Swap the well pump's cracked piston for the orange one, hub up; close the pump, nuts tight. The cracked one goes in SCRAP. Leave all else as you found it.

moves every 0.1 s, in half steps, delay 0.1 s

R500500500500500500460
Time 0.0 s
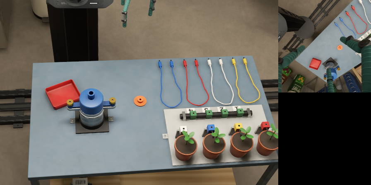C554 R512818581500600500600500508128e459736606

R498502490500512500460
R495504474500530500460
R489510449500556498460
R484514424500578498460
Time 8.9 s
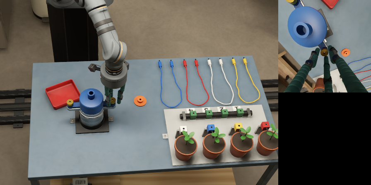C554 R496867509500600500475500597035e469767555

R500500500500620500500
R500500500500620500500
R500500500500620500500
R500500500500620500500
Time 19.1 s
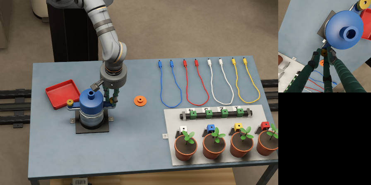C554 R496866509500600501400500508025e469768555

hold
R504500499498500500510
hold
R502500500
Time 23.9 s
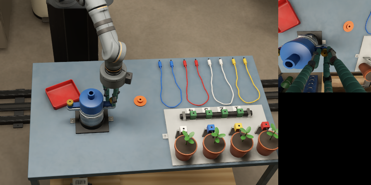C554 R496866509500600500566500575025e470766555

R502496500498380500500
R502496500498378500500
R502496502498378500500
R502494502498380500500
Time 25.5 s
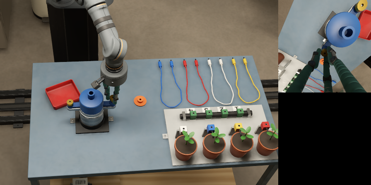C554 R496862509500600500400500508025e469766556

R499478527500536500500
R501488551500560500500
R503504575502576500500
R503524585502584500500e491474540
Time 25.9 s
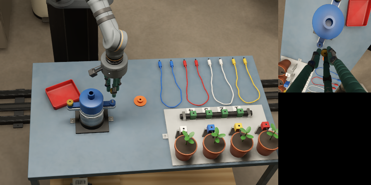C554 R496859517500600499408500540025e467761561

R503544585502586500500
R502562577502586500500
R502572565502586500500
R503580550502586500500
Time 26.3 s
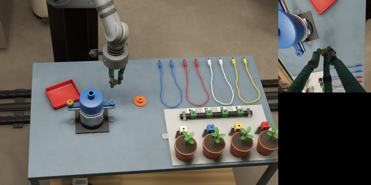C554 R497869535500600499450500586025e467757569

R501588540502586500500
R501590526500586500500
R501588518500584498500
R500572510500568498500
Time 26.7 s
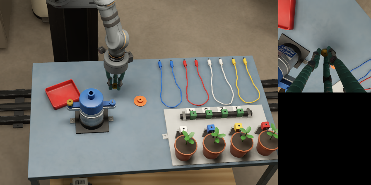C554 R497889542499600500511500599025e474764566

R499554504500550498500
R500534500500526500500
R500520500500508500500
hold
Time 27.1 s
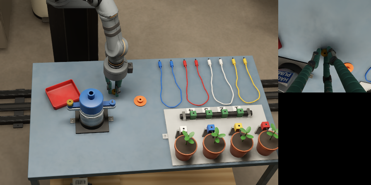C554 R497899543500600500541500591025e479773563

R500502500
hold
hold
R500502500500500500510
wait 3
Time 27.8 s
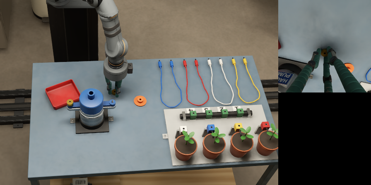C554 R497900543500600500541500591025e479773562

hold
hold
hold
R500500500
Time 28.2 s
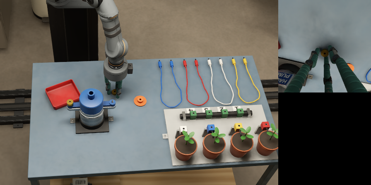C554 R497900543500600500541500591035e479773562

R500496500
R500488498
R500476500500524500500
R500464500500568500500
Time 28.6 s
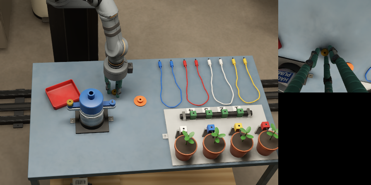C554 R497898543500600500543500590035e479773563

R500448500500598500500
R498432498500608500500
R493416493500610500500
R484404489502610500500
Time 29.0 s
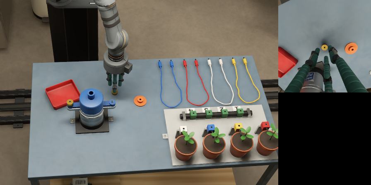C554 R497888543500600499587500550035e475764566

R478398480502608500500
R468400471502608500500
R459406463500610500500e445464520
R451414456500610502500
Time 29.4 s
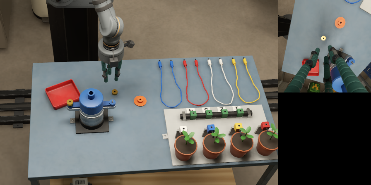C554 R491864538501600500592499461035e465752572

R442424448502608502500
R434436441502608500500
R429448434500610500500
R422462429500610502500
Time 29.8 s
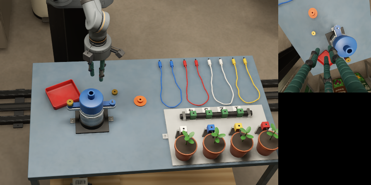C554 R479848527501600500535500406035e455747573

R419478425500608502500
R419498425500608500500
R425516432500610500500
R437536444500608502500
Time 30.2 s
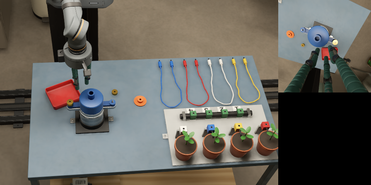C554 R464844513501600500465501406035e448750566

R458544461498608502500
R480544479498608502500
R493532493498584500500
R500514498498540500500
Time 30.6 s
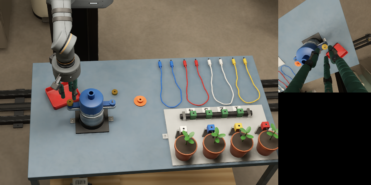C554 R454854505500600501405501469035e446756558

hold
hold
hold
R500508502500502500500
R500518502500504500500
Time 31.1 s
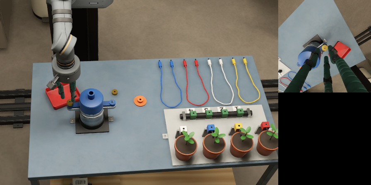C554 R454854504500600500402500479035e446756557

R500530502500506500500
R500538500500508500500
R500540498500508500500
R500538500500506500500
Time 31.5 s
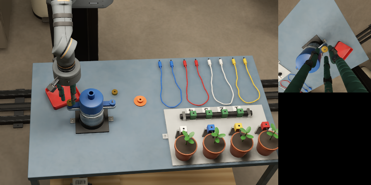C554 R454860505500600500401500483035e447758556

R500528500
R500516500
R500508500
hold
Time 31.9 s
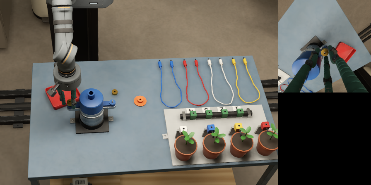C554 R454866505500600500401500486035e447760553

hold
R500500500500500500484
hold
hold
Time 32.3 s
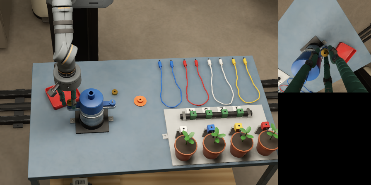C554 R454867505500600500401500486033e447760553

hold
hold
hold
R502498500
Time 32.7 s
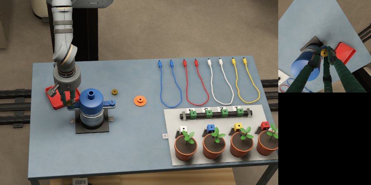C554 R454867505500600500401500486025e447760553

R502498500500500500492
hold
hold
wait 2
R502498500500450500500e490502502
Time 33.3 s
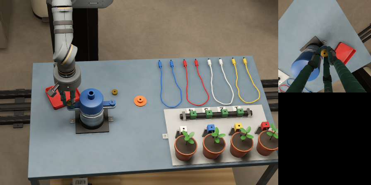C554 R454867505500600500401500486025e447760553

R502498500500400500500
R502498500500380500500
R502498500500380500500
R502498500500380500500
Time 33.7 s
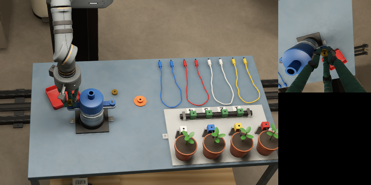C554 R454867505500600500425500434025e446761553

R500498500500380500500
R500498500500380500500
R500498500500378500500
R500498500498380500500
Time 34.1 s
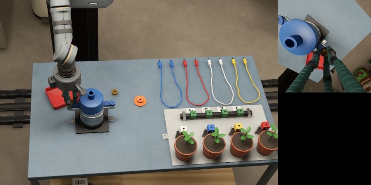C554 R454867505500600500505500400024e444762553

R500498500498380500500
R500498500500380500500
R500498500500378500500
R500498500500380500500
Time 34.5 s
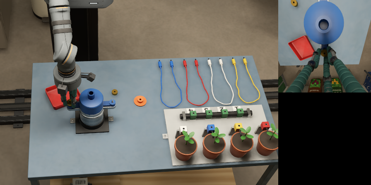C554 R454867505500600500574500433024e443762554

R500498500498380500500
R500498500498380500500
R500498500498380502500
R500498498498380502500
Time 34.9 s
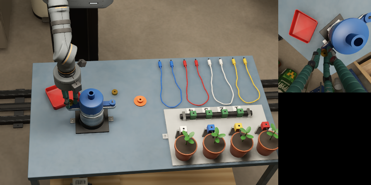C554 R454867505500600500596500527024e442763554

R500498498498378500500
R500498498500378500500
R500498498498380500500
R500498498498380500500
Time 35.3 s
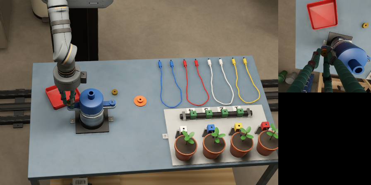C554 R454867505500600500538500592024e441764554

R500498498498380500500e492506503
R500498498498378500500
R500498498498378500500
R502498500498380500500
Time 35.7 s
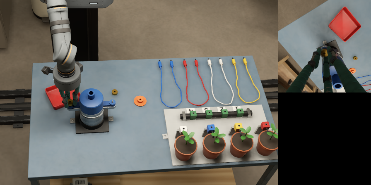C554 R453867505500600501451500587024e440765554

R502498500498390500500
R502498500498428500500
hold
hold
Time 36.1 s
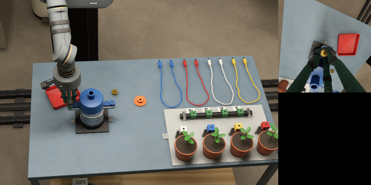C554 R453867505500600501405500531024e440765555

hold
R500498500498500500510
hold
hold
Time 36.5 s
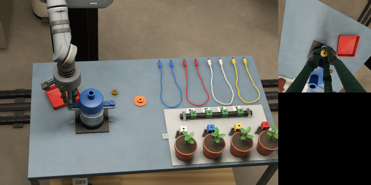C554 R454867505500600500404500529026e440765555

hold
R500502500500526500500
R500500500500568500500
R500500500500598498500
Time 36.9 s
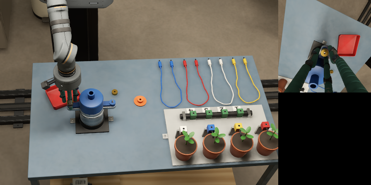C554 R454867505500600500407500536035e440765555

R500500500500608498500
R500500500502610500500
R500500500502610500500
R500502500500610500500e498504500
